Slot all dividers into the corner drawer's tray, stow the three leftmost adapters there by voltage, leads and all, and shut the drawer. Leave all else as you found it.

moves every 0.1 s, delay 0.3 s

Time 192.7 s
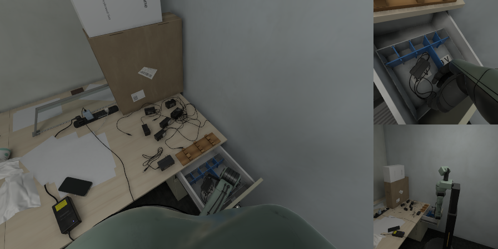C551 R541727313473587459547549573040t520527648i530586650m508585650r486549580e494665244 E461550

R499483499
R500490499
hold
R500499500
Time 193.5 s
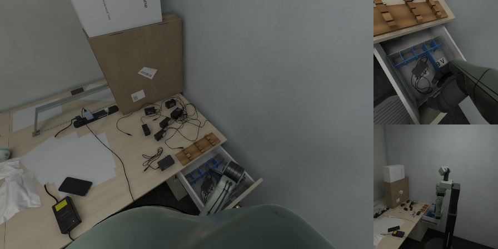C551 R540712312473587458547550573040t520527648i530586650m508585649r486549580e494665245 E461550

hold
R492497502502497499500t500496500i500504500m500504500
R484493505505492497500t500493500i500507500m500508500
R476489508506488495500t500490500i500510500m500510500
R471487510507486494500t500489500i500511500m500511500
R469487511506486492500t500488500i500511500m500511500
R469487511505486491500
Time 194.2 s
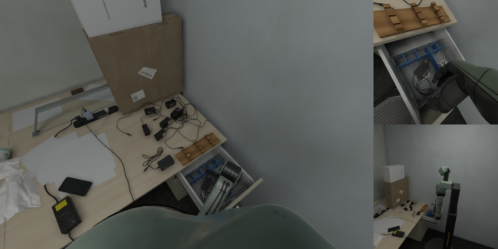C551 R537710313477589460544546577047t519523648i530589650m508589650r486549580e492665242 E461550

R469487510505486491500
R468487510504486491500
R468487510504485492500
R469487510505485493500
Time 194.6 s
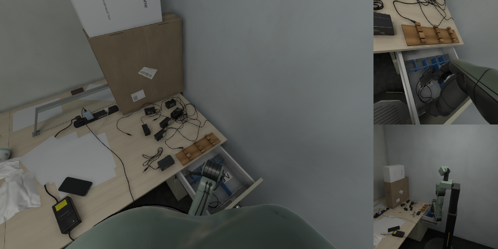C551 R524705318498594465530534589073t519510648i530602650m508602650r486549580e489665235 E461550

R470487510507485494500
R470487510508485495500
R469488509507485495500
R469488509506485494500
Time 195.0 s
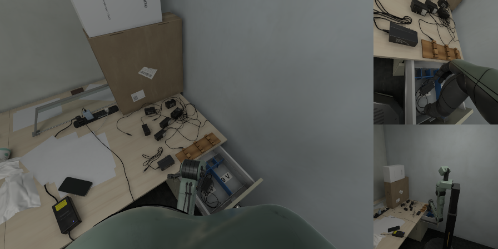C551 R511699323518595473513525596076t519509648i530603650m508603650r486549580e489665229 E461550

R470490510505485493500
R470493510503486492500
R469496511501486491500
R469498511500486490500
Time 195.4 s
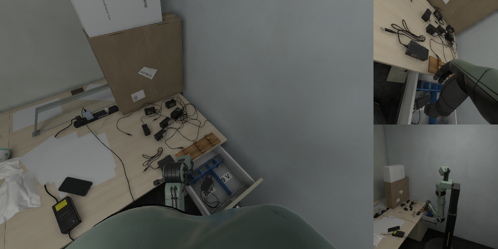C551 R499694328531594487495515599076t519509648i530603650m508603650r486549580e492664225 E461550

R470501510500486490500
R470504510502486492500
R470507509505485495500
R472508508508485497500
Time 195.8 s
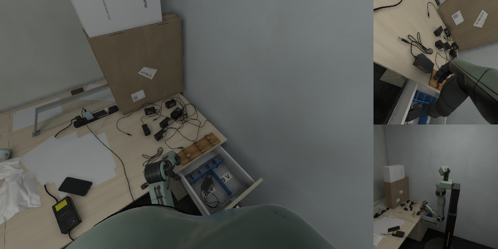C551 R485690333548588500473514595076t519509648i530603650m508603650r486549580e494665230 E461550

R477508506510487499500
R481507505510489501500
R487505504508492502500
R492504501505495502500
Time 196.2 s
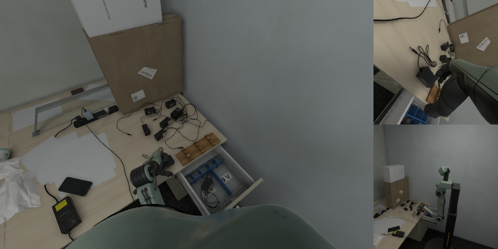C551 R472693339555582518454512588076t519509648i530603650m508603650r486549580e496665231 E461550

R497502501503497501500
hold
R500500500
hold
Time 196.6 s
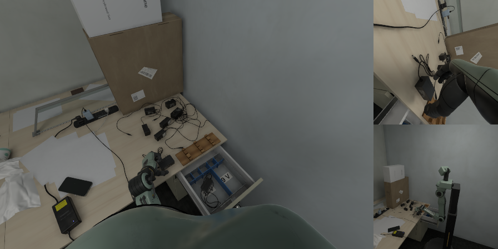C551 R465695341551579534443502582076t519509648i530603650m508603650r486549580e499664227 E461550

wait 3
R500503506t500502500i500499500m500498500
R500507512500501500500
R500511516
R500513517501501500500i500499500
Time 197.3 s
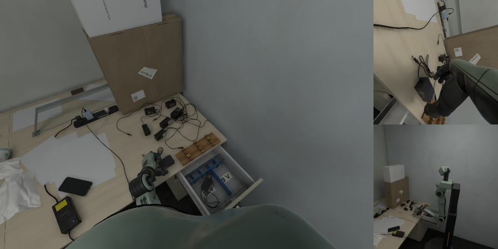C551 R465695341550579535442500581076t519509648i530603650m508603650r486549580e499664226 E461550

R501515512
R501517506
R501518502
R502517500
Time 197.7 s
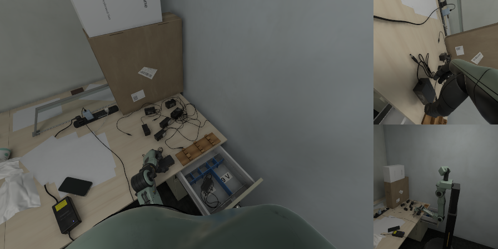C551 R465699347551579535443500582073t519510648i530602650m508602650r486549580e496665230 E461550

R501510500
hold
hold
Rt500502500i500498500m500498500
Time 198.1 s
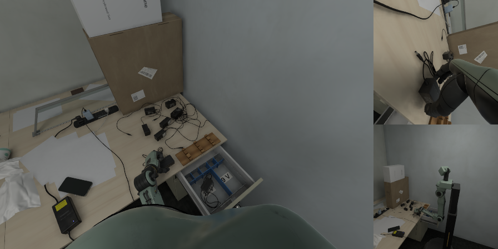C551 R465707349551579535443500582072t519510648i530602650m508602650r486549580e496665230 E461550

Rt500506500i500495500m500495500
Rt500509500i500491500m500492500
Rt500511500i500489500m500490500
Rt500511500i500489500m500489500
Rt500510500i500494500m500490500
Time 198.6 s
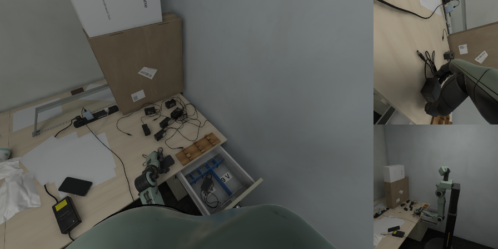C551 R465708349551579535443500582066t520514648i530599650m508598650r486549580e496665230 E461550

Rt500498500i501500500m499500500
Rt501509498i500496499m500497498r500500499
Rt502521496i499490498m499491497r500500496
Rt502530493i498485497m500486496
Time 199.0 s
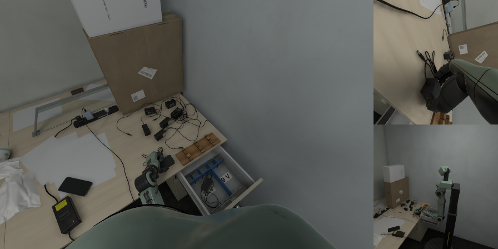C551 R465708349551579535443500582049t519522649i531589650m508589650r486549580e496665230 E461550

Rr500500496
Rt502530493i498483497m500485496r500500497
Rr500500497
Rm499485496r500501497
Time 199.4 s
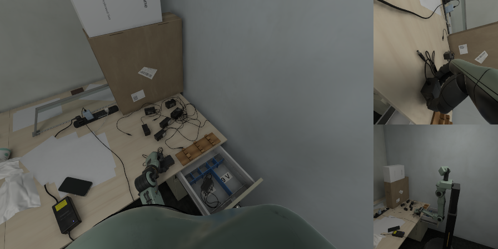C551 R465708349551579535443500582046t520523648i531589650m508589649r486549576e496665230 E461550

Rr500501497
hold
R500499501499498501500r500501497
R500496502499495503500
R499490502499494503500
R499484502499494503500i499485497r500501498
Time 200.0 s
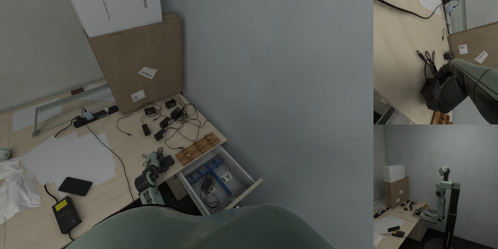C551 R465708349551579535443500582046t519523649i530588650m508588650r486550571e496665230 E461550

R499475502500494503500
R499467502500494503500
R498458502499494503500
R498452502499494504500
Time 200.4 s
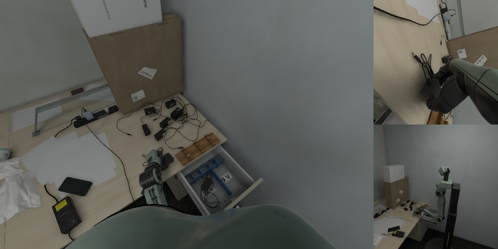C551 R465704350544581538436499577046t519523649i530588650m508588650r486551568e495665229 E461550

R497450502500493504500
R496451503500493503500
R496456503500494503500
R496463502501493504500
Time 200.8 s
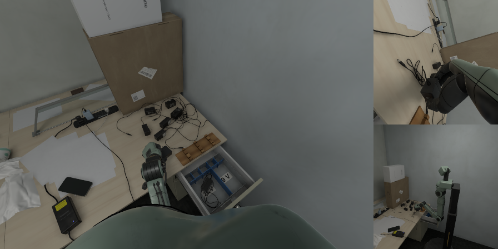C551 R464684351535584542428495570046t519523649i531588650m508588650r486551567e494665232 E461550

R497473502501493504500t502529493m500486496
R497482502501493504500
R498491502
R500498501500499501500
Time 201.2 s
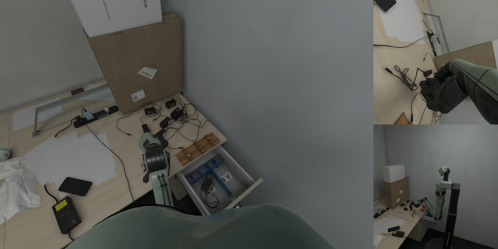C551 R461665352525585547421489561046t519523649i531588650m508588650r486551567e491665240 E461550

hold
hold
hold
hold
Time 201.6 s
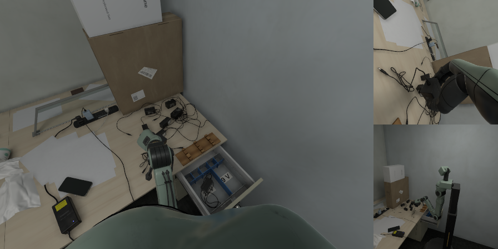C551 R460662353520585549419487556046t519523649i531588650m508588650r486551567e490665243 E461550

hold
hold
hold
R498487500501496502500
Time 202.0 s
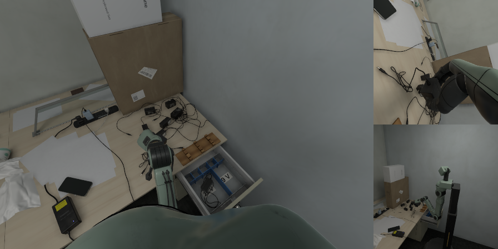C551 R460662353520585548419487557046t519523649i531588650m508588650r486551567e490665243 E461550

R495473501502493504500
R494461503502492504500
R493453503502491504500
R492449503503490504500
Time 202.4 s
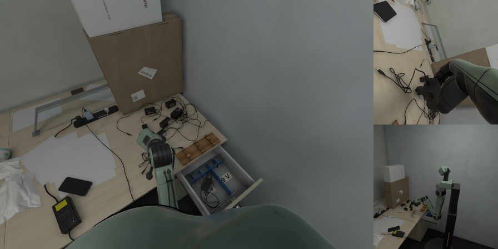C551 R460660353517585549417485554046t519523649i531588650m509588650r486551567e490665245 E461550

R492449502503490504500
R492448502503491504500
R491448502504491503500
R490448502504490503500
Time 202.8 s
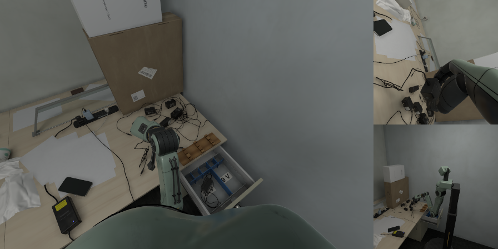C551 R456638355503583555411477540046t519523649i531588650m509588650r486551567e489663260 E461550

R490448502504490504500
R491447502505491503500
R492447501506492503500
R492447500506493503500
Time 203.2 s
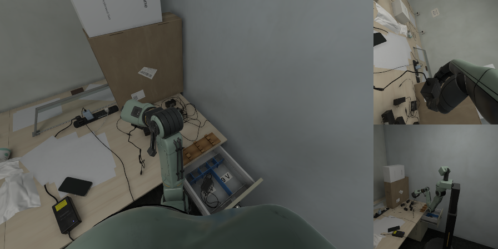C551 R451615355491580560408470525046t519523649i531588650m509588650r486551567e488656282 E461550

R492447500506494503500
R492447500507494503500
R493447500508495503500
R494447499508495502500
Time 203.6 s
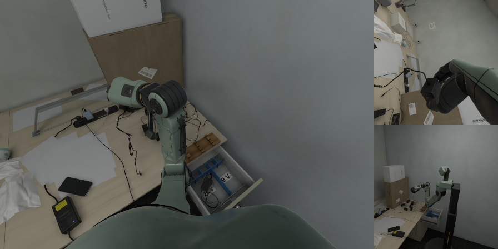C551 R447591356480573565407465511046t519523649i531588650m509588650r486551567e489643303 E461550

R495448499507496502500
R496447499507497502500
R496447499507497502500
R496448498506497502500
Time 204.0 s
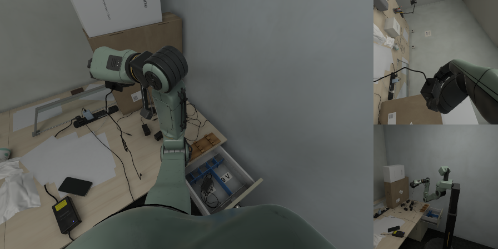C551 R443567356473565571408462499046t519523649i531588650m509588650r486551567e489626320 E461550

R497448499506497502500
R498448499505497501500
R498448499504497501500
R498449499503498501500t503529493
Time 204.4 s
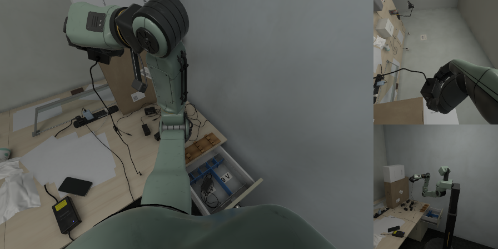C551 R441543356468557575409460491046t519523649i531588650m509588650r486551567e489606333 E461550

R499449499502498500500
R499449499501498500500
R500450500501498500500
R501453499
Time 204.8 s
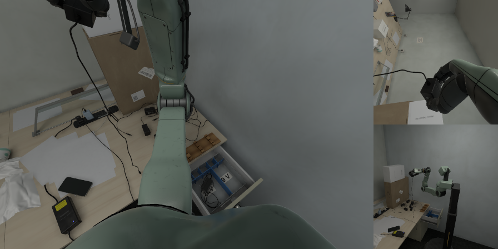C551 R440520356464554577409460486046t520523649i531588650m509588650r486551567e489584340 E461550

R503455498500499500500
R507457496500500499500
R510458495500500499500
R514458493500501499500
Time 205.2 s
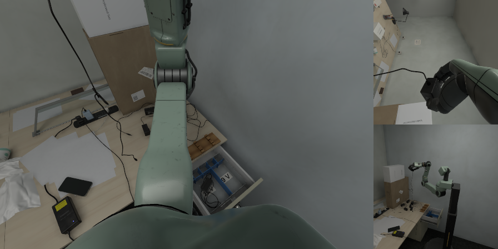C551 R441498356463554576409461483046t520523649i531588650m509588650r486551567e490561342 E461550

R517461492
R521471490500502499500
R524483489500502499500
R528492488500503499500
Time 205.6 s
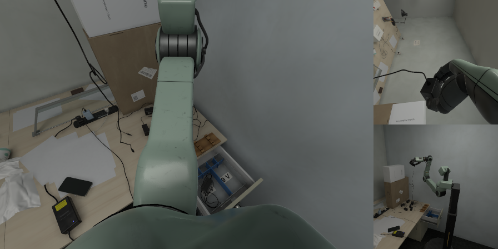C551 R446480353464556575409463484046t520523649i531588650m509588650r486551567e495541339 E461550

R532498487499504499500
R535500484498504498500
R538500482498504498500
R542500481498505498500
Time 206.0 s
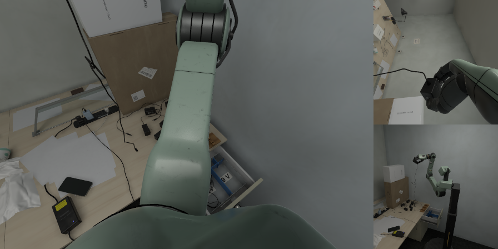C551 R457473348468557576407465488046t520523649i531588650m509588650r486551567e508530335 E461550

R544501480498506498500
R538500483498505498500
R529500487498504498500
R523501490498503499500
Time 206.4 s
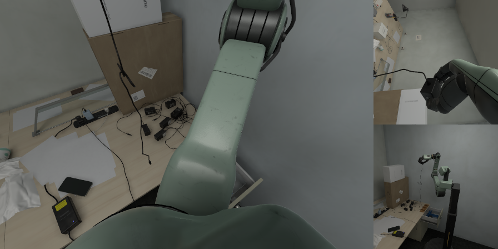C551 R475473340476560576406467496046t520523649i531588650m509588650r486551567e528527328 E461550

R522501490498503499500
R525500490498504499500
R526499489498504499500
R526500488498503499500
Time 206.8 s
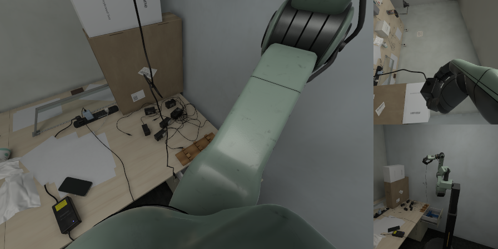C551 R489474334481562576405469502046t520523649i531588650m509588650r486551567e546525317 E461550

R526500488498504499500
R533500486498505499500
R540500482497506499500
R542501480497506500500
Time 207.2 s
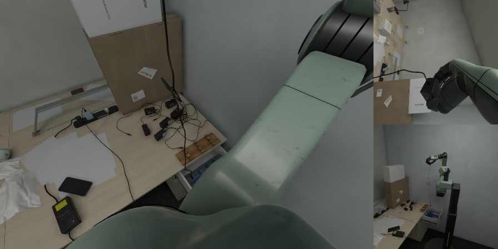C551 R500474329486564575405470508046t520523649i531588650m509588650r486551567e557524307 E461550

R539501482497506500500
R535501485497506500500
R530501487498505500500
R526501488498505501500
